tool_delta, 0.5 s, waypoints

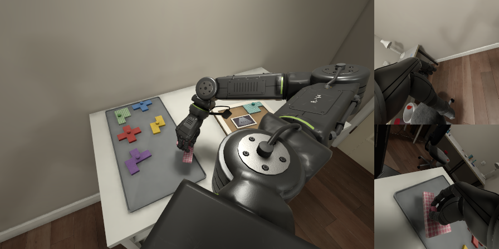R 9 483 361, 0 100 -1, -69 -1 -72, 8, tips 13 31 104, 19 53 105, 3 50 103, -8 34 55, -18 33 50. L -402 311 -329, 0 100 0, 87 0 -49, 81, tips 13 10 103, 18 -89 104, 3 -90 105, -11 -90 102, -24 -88 86. Base. Head -61 46. Camera 1366, 0 72 69, 100 0 0

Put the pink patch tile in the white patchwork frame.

R498441496497500588492t500507498i500496499m500497498r500500499l500500499 L500500500 B500500500
